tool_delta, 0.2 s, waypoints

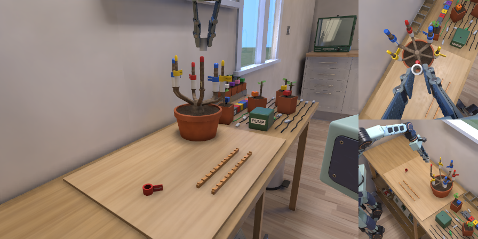R 75 0 727, -2 87 48, 100 -1 6, 23. Camera 376, -1 33 94, 100 4 0

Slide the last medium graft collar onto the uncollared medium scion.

R515500518500500500498
